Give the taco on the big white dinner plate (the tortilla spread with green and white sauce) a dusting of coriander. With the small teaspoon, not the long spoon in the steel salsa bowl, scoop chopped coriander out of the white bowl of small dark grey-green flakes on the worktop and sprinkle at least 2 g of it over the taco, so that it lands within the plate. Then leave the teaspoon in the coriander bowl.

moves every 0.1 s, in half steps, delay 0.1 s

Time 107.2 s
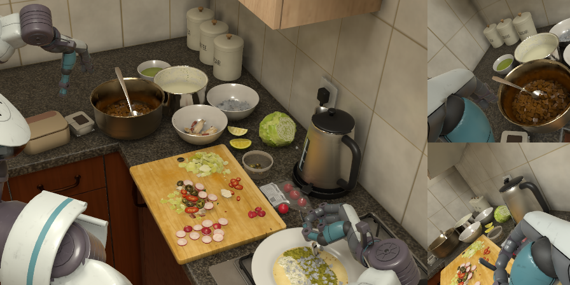C537 R561740496415539536539501592000t525548633i528566635m508555585e524748369 L407729628500600500466500406119t522514652i530370654m506370654e288711592

R520500490507490523500
R512500494504494515500
hold
hold
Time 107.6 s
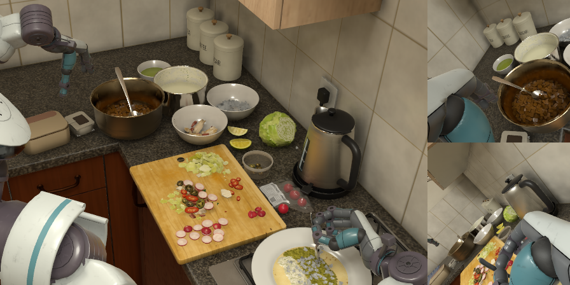C537 R564740494409525532533502594000t525548633i528566635m508555585e527749374 L407729628500600500466500406119t522514652i530370654m506370654e288711592

hold
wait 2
R498500499
R496498498
hold
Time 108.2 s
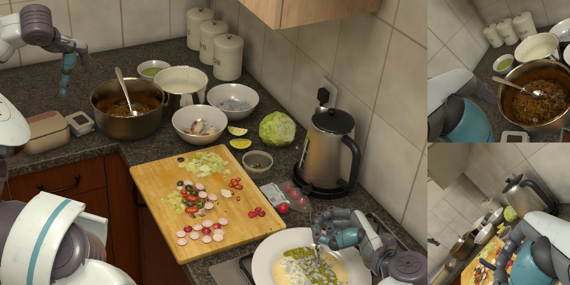C537 R564740494409526531533502594000t525548633i528566635m508555585e527749374 L407729628500600500466500406119t522514652i530370654m506370654e288711592

hold
hold
R486492524498504495500
R470484548495508487500
R456476572494512481500e509484504
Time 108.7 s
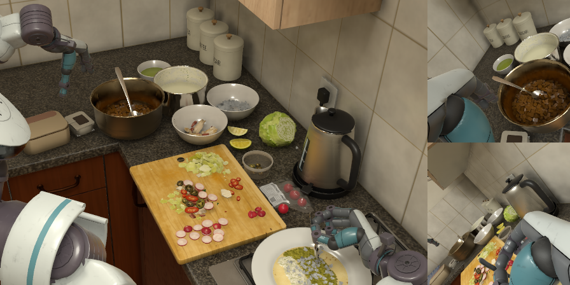C537 R563739495409527532534502594000t525548633i528566635m508555585e527749374 L407729628500600500466500406119t522514652i530370654m506370654e287711592

R451474587492514480500e511482505
R449476595490516480500
R452480599491518482500
R453486602492518485500
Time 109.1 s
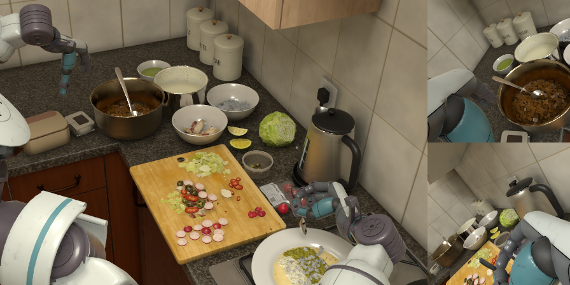C537 R554735512417541538542502591000t525548633i528566635m508555585e530744375 L407729628500600500466500406119t522514652i530370654m506370654e288711592

R455490603492518485500e533458534
R458496604493518488500e535462542
R460500605494518490500
R462504606494518490500
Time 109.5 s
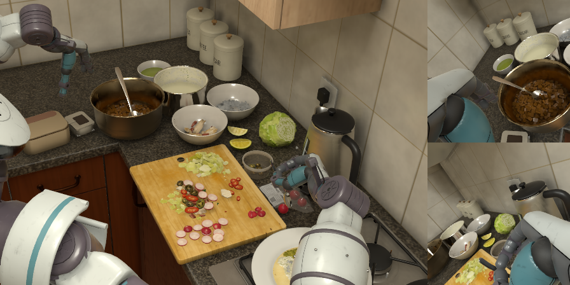C537 R545733534426551544553503585000t525548633i528566635m508555585e537735382 L407729628500600500466500406119t522514652i530370654m506370654e288710592

R464506607494518490500
R466506608493518492500
R469504610493518492500
R472504609495520493500
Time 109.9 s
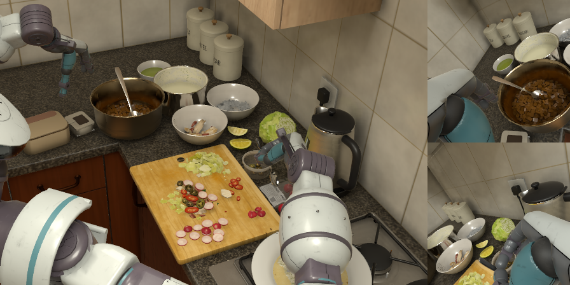C537 R538734556435558549562505578000t525548633i528566635m508555585e546724396 L407729628500600500466500406119t522514652i530370654m506370654e288711592

R474504609495520493500
R474504609494518495500
R475504612494518495500
R477506611494518495500e519464621
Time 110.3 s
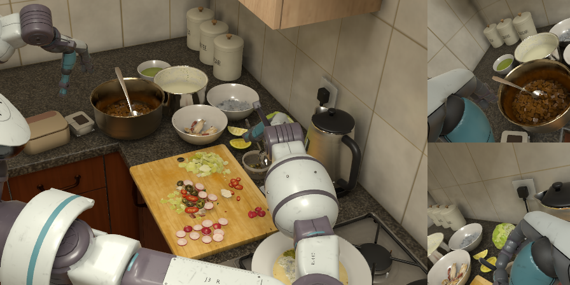C537 R533735579443563553572506570000t525548633i528566635m508555585e553716418 L407729628500600500466500406119t522514652i530370654m506370654e288711592

R479504612494518495500e514462622
R479502612494518495500e508458622
R479506612495518497500
R481504613495518497500
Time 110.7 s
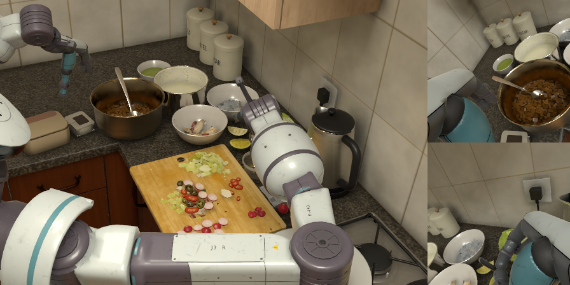C537 R528736602451567555579508561000t525548633i528566635m508555585e557709443 L407729628500600500466500406119t522514652i530370654m506370654e288711592

R482506611495518497500
R482504611495518497500e478470627
R483504612495518497500e472468622
R483504612495518496500e466476621
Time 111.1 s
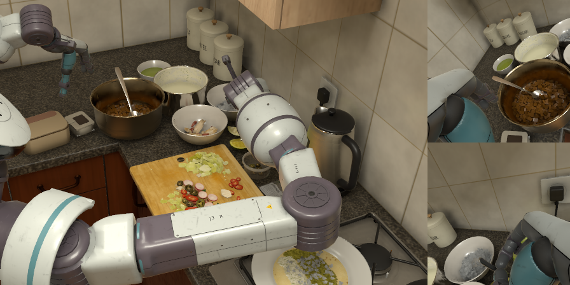C537 R525737625458570558586510551000t525548633i528566635m508555585e554703469 L407729628500600500466500406119t522514652i530370654m506370654e288711592

R484506610496516498500e460484619
R486506611496516498500e453490620
R488508612498516499500e448494617
R488514612498516499500e441494612
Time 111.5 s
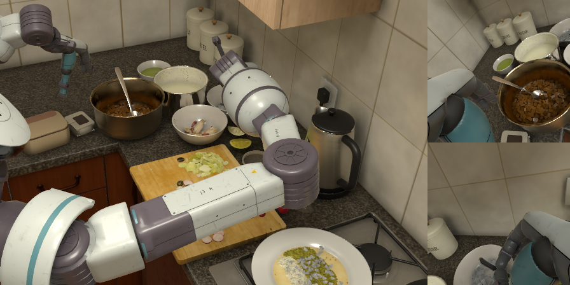C537 R522738649464572559590511541000t525548633i528566635m508555585e546699494 L407729628500600500466500406119t522514652i530370654m506370654e288711592

R489518610498516499500e436500609
R491528607498514499500e433514605
R493534606500514500500e428518603
R497544603500514500500e422524600
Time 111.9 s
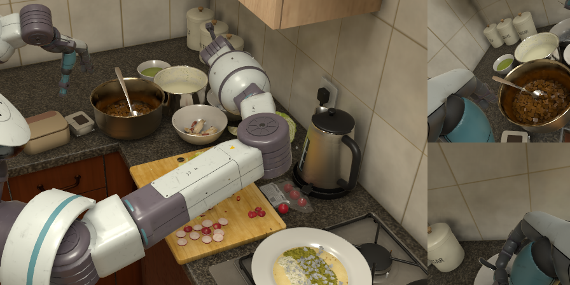C537 R520741672470574561594512532000t525548633i528566635m508555585e533699517 L407729628500600500466500406119t522514652i530370654m506370654e288710592

R496544596501512498500
R498536577501510498500
R500526555501508498500
R502512528
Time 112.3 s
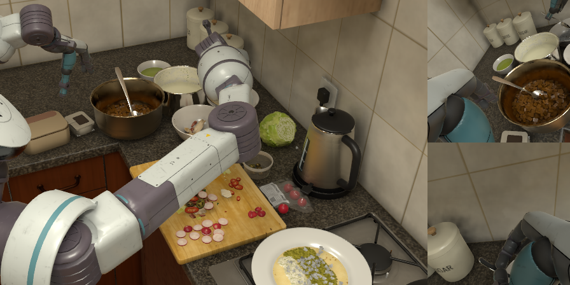C537 R519750691474574562596513526000t525548633i528566635m508555585e518705535 L407729629500600500466500406119t522514652i530370654m506370654e288711592

R500504509
hold
hold
hold
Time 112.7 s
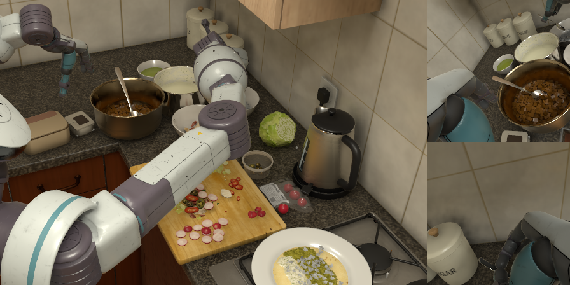C537 R519751695475574563596512524000t525548633i528566635m508555585e514707539 L407729628500600500466500406119t522514652i530370654m506370654e288711592

hold
R502500501
R504500500
hold
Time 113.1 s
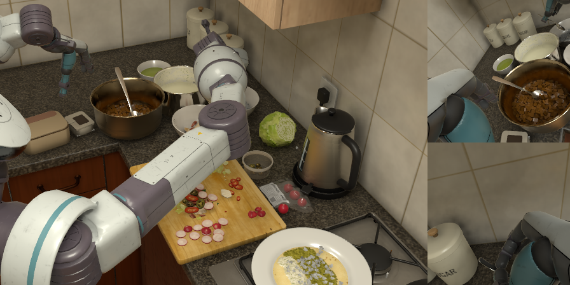C537 R519752695476574563596512523000t525548633i528566635m508555585e514707539 L407729628500600500466500406119t522514652i530370654m506370654e288711592

hold
hold
R499524497504498502500
R500550496506496501500e516520485
R503562493508496502500e520526487
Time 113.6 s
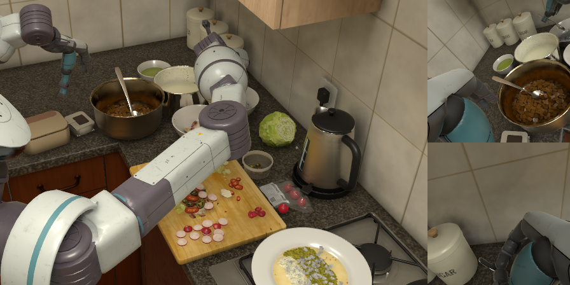C537 R519753695475573564596512524000t525548633i528566635m508555585e514708539 L407729628500600500466500406119t522514652i530370654m506370654e288711592

R503548495508498502500e517524488
R501542489e514520489
R500526487499500497500
R500520482489502495500
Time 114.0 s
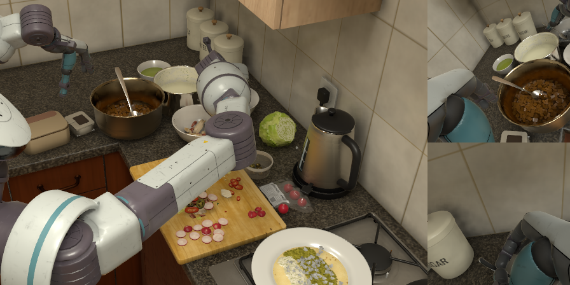C537 R519764694473570566596512526000t525548633i528566635m508555585e518713536 L407729629500600500466500406119t522514652i530370654m506370654e288711592

R498516481481504493500
R499512484474506490500
R502516483472506489500
R500516482474506490500
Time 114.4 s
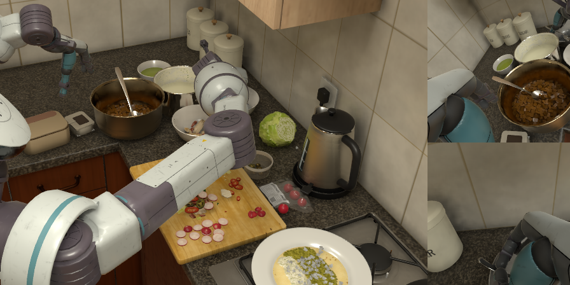C537 R520768690479578558597509522000t525548633i528566635m508555585e516712538 L407729628500600500466500406119t522514652i530370654m506370654e288711592

R502514479477506489500
R500508478476504490500
R499506479475502492500
R501506485470502492500
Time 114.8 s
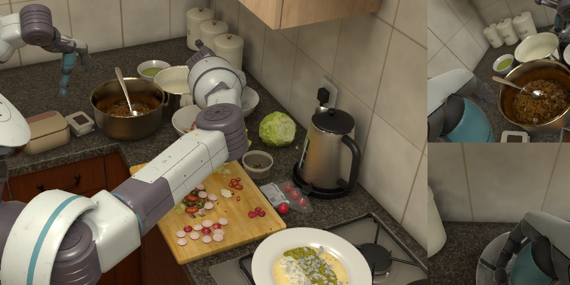C537 R520771685487589544598506518000t525548633i528566635m508555585e512710541 L407729628500600500466500406119t522514652i530370654m506370654e288711592

R501508489464500491500e440496542
R499506493463500493500e426500551
R500502491465500494500
R502494487473500496500
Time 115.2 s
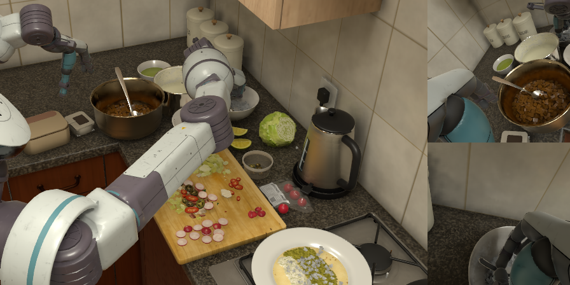C537 R521773681492598520599505516000t525548633i528566635m508555585e497710551 L407729628500600500466500406119t522514652i530370654m506370654e288711592

R502484487482500496500
R503480490484494492500
R497480496479486488500
R496486503476480486500
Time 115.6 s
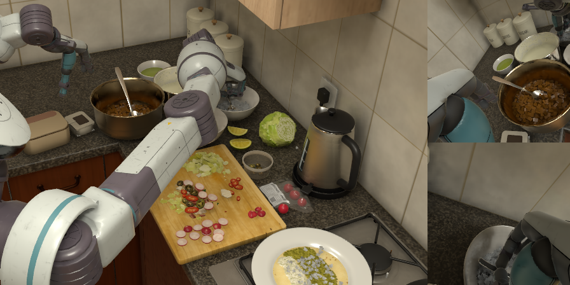C537 R521771678495600507598504517000t525548633i528566635m508555585e492709554 L407729628500600500466500406119t522514652i530370654m506370654e288711592

R495490506477476484500
R498494504477474484500
R500492500479474483500
R498480495483476485500
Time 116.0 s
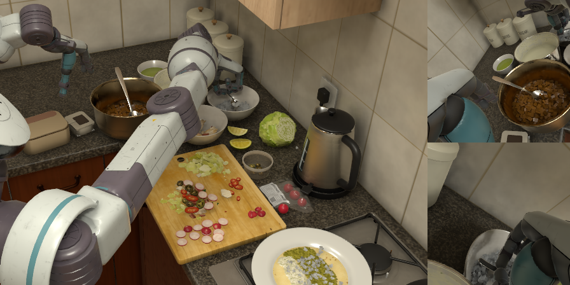C537 R521768678505599490594498533000t525548633i528566635m508555585e481711559 L407729629500600500466500406119t522514652i530370654m506370654e288711592

R498462490488480488500
R503446479494486490500e552446472
R508442466498490495500
R510454447499492497500
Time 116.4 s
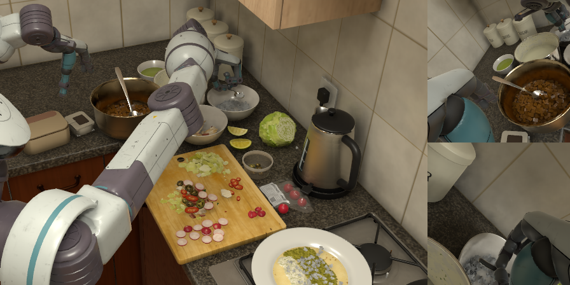C537 R521761676517597482588493547000t525548633i528566635m508555585e485705557 L407729629501600500466500406119t522514652i530370654m506370654e288711592

R511472432500492500500
R507486417502492501500e606448418
R503492402502492501500e604448410
R500492389499492502500e598456403
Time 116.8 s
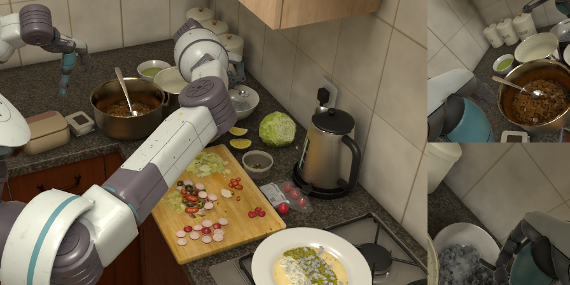C537 R523755662521597484585490552000t525548633i528566635m508555585e506693542 L407729628501600500466500406119t522514652i530370654m506370654e288711592

R500494385498492504500e591472404
R504498386498492504500e582480404
R508502388496492503500e573484404
R510504387496492503500e567488403
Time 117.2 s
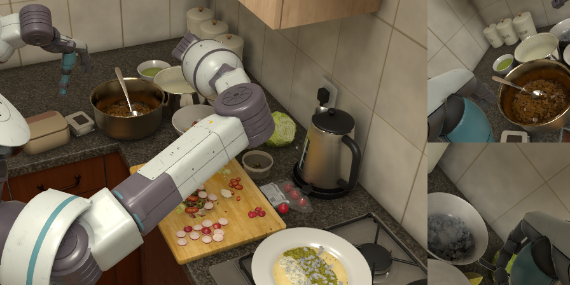C537 R524754639522597487581490558000t525548633i528566635m508555585e525686522 L407729628501600500466500406119t522514652i530370654m506370654e288711592

R509504384496492500500e561490401
R509502384496492500500e557496401
R511504385496492500500e553502399
R513508386496492500500e550510397
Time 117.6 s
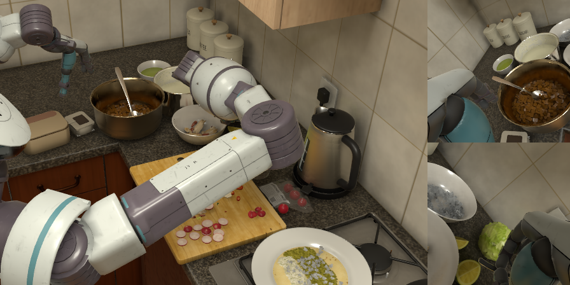C537 R526754615524596487576490564000t525548633i528566635m508555585e539684501 L407729628501600500466500406119t522514652i530370654m506370654e288711592

R513508386496492500500e549526395
R513506386496492500500e549544390
R516504385497492501500e542544387
R517506386497492501500e534540383
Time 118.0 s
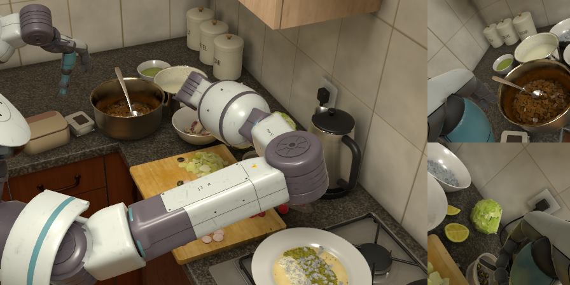C537 R528756591526596487572490569000t525548633i528566635m508555585e549689479 L407729628501600500466500406119t522514652i530370654m506370654e288711592

R517506386497494501500e528538378
R517508386496494503500e524560378
R519510387498494504500e515566372
R524512387498494504500
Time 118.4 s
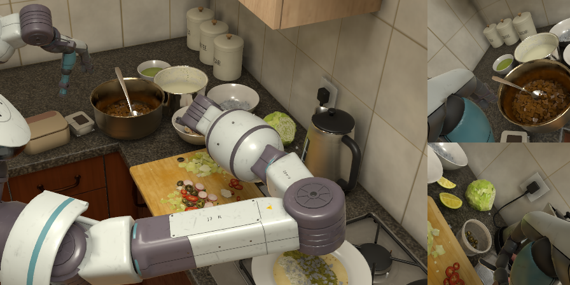C537 R531757567526596488568491573000t525548633i528566635m508555585e555699453 L407729628500600500466500406119t522514652i530370654m506370654e288711592

R525512385498496504500
R524508387500496504500
R522510386499494506500
R518510389500492509500
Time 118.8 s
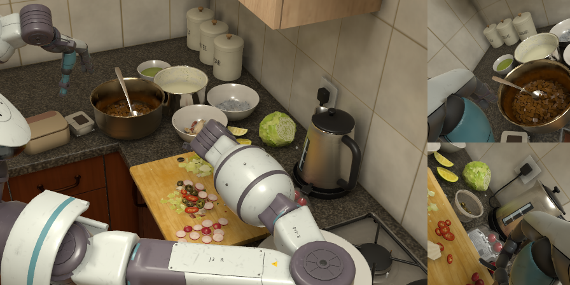C537 R536759544524596490565492576000t525548633i528566635m508555585e555713424 L407729628501600500466500406119t522514652i530370654m506370654e288711592

R511504394503492512500
R504494413509492518500
R498482444515492525500
R498472468518494531500e454532420
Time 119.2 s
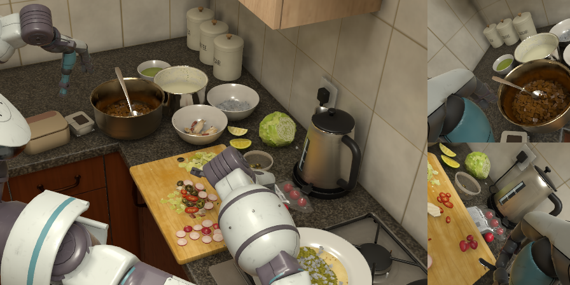C537 R538760521515599496560494580000t525548633i528566635m508555585e542731390 L407729628501600500466500406119t522514652i530370654m506370654e288711592

R502470479519496534500e459522433
R505470480521496535500e460528445
R506470478521496535500e462538455
R508470479521496535500e464528460
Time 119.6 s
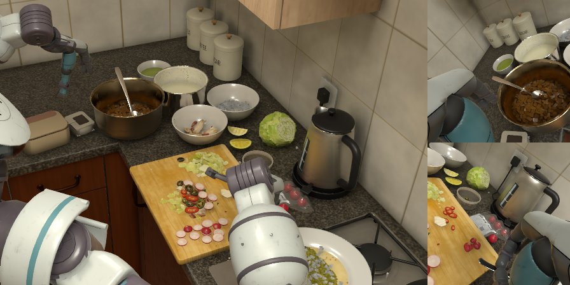C537 R537755517494599509558496582000t525548633i528566635m508555585e535735380 L407729628500600500466500406119t522514652i530370654m506370654e288711592

R510472480521496535500e464512456
R512476479521496535500
R513478477519494534500
R515480478519492534500
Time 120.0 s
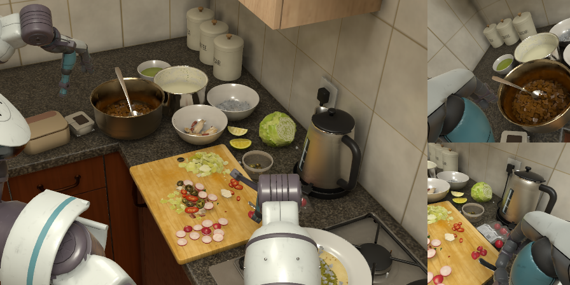C537 R537748513471593523556497583000t525548633i528566635m508555585e528740372 L407729628500600500466500406119t522514652i530370654m506370654e288711592

R518486477522492533500e470522474
R518488476522492533500e472514475
R519490474520490532500
R520492476517488533500e488512492
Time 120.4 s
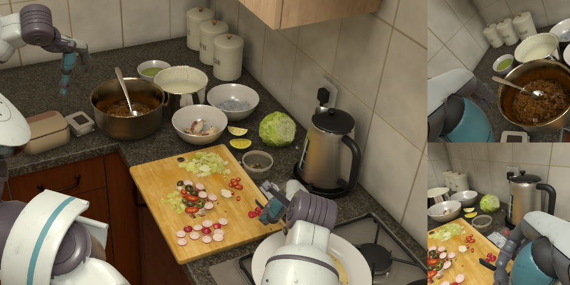C537 R540744508446577534551497586000t525548633i528566635m508555585e521745366 L407729628500600500466500406119t522514652i530370654m506370654e288711592

R524496478517488535500e494502495
R526496479517488535500
R527496480515488534500
R527496480512486535500
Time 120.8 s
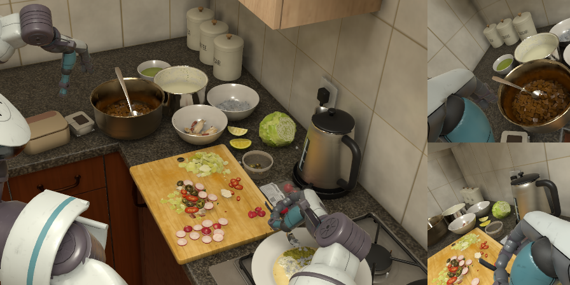C537 R544742504429560537544498590000t525548633i528566635m508555585e520746365 L407729628500600500466500406119t522514652i530370654m506370654e288711592

R528498483510486534500
R528498484509486531500
R524500487507488528500e515512520
R515502492506492521500
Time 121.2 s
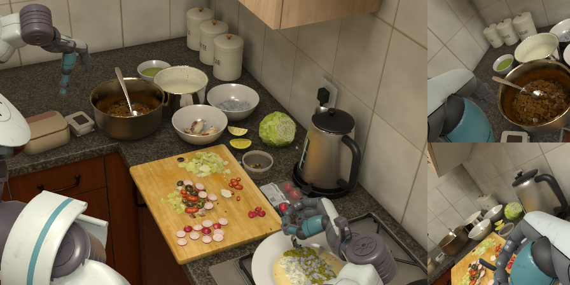C537 R549740500414538534536499593000t525548633i528566635m508555585e522749368 L407729628500600500466500406119t522514652i530370654m506370654e288711592

R506500496
hold
hold
hold
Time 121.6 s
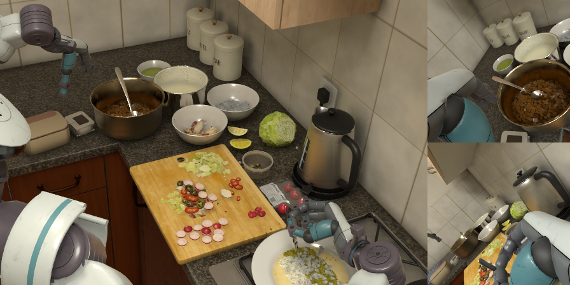C537 R551740499410529531533500595000t525548633i528566635m508555585e523751370 L407729628500600500466500406119t522514652i530370654m506370654e288711592

hold
hold
R500502500t501503499
R497502501
hold
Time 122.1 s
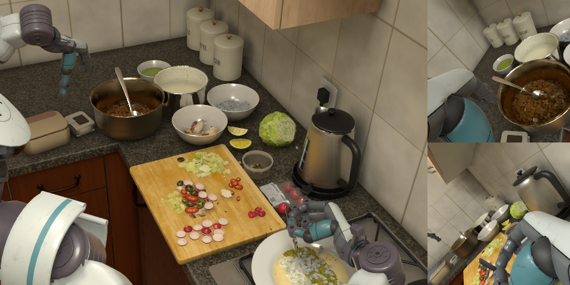C537 R551740499410529531533500595000t525548633i528566635m508555585e523751370 L407729628500600500466500406119t522514652i530370654m506370654e288711592

R500500500
hold
R498498504
R486490524496502494500
R472482549495506487500
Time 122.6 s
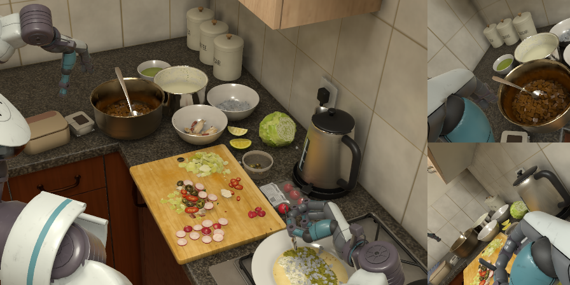C537 R550739501410531532533500594000t525548633i528566635m508555585e524750371 L407729628500600500466500406119t522514652i530370654m506370654e288711592

R460474574494508481500e522474515
R455472589493510479500e531466524
R454474600491512478500e538458532
R457480603490514480500
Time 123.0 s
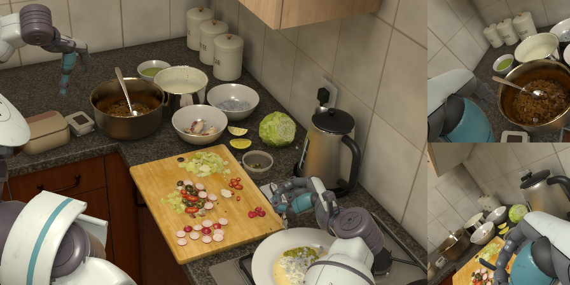C537 R542735516416543534538501592000t525548633i528566635m508555585e528745374 L407729628500600500466500406119t522514652i530370654m506370654e288711592

R459486607491514482500
R461494608494514486500
R464500607493514488500
R468502607494514490500e546454571
